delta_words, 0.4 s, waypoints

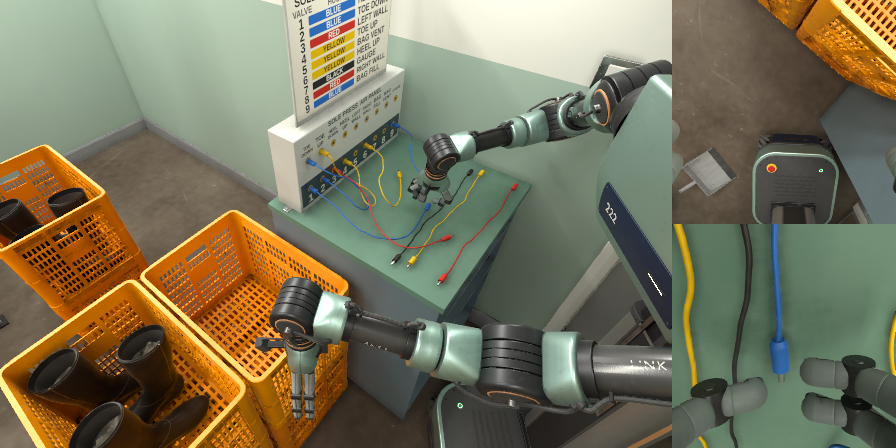R 264 783 851, 7 95 30, -87 -9 48, 18, tips 0 -18 130, 12 17 131, -12 17 131. L -67 736 310, 0 100 0, 6 0 100, 126, tips 0 75 145, 12 -74 147, -12 -74 147. Base. Camera 823, -1 72 69, 100 2 0

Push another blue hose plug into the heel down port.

R left 1 down 37 away 2 tipaway 0 close 1t500500500i500500500m500501500 L right 0 B500500500
